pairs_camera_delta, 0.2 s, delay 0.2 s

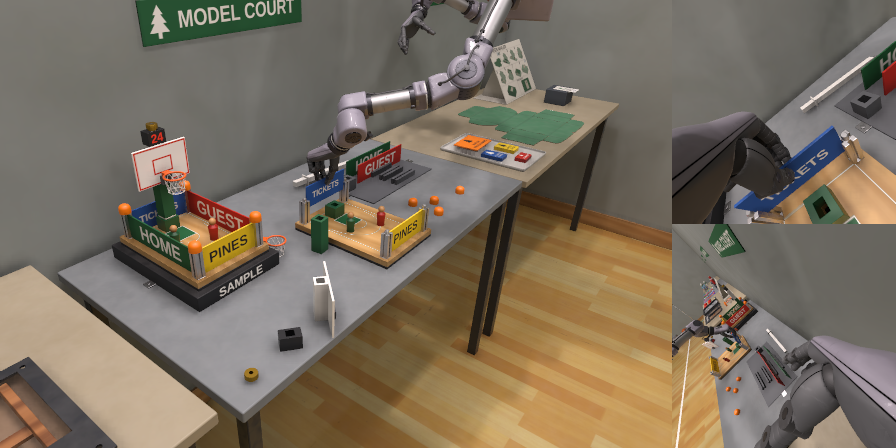R 315 -704 1966, 33 82 -47, -90 42 11, 96, tips 15 -12 123, 26 105 124, 5 106 125, -16 106 122, -40 102 103. L -31 -129 1508, -4 86 52, 72 38 -58, 0, tips 15 -40 123, 21 -54 124, 5 -53 124, -12 -43 55, -28 -40 50. Base. Camera 753, 1 -87 -49

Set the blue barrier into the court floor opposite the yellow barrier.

R: position x=+0 y=+0 z=+0 thumb thumb_x=+0 thumb_y=+0 thumb_z=+0 index index_x=+0 index_y=+0 index_z=+0 ring ring_x=+0 ring_y=+0 ring_z=+0 | L: position x=-1 y=+36 z=+22 rotation rx=-0.9 ry=+0.4 rz=-0.6 thumb thumb_x=+2 thumb_y=-21 thumb_z=-9 index index_x=-1 index_y=+12 index_z=-5 middle middle_x=+0 middle_y=+12 middle_z=-7 ring ring_x=+0 ring_y=+0 ring_z=+0 little little_x=+0 little_y=+0 little_z=+0 | base forward=+0 left=+0 turn_left=+0.0
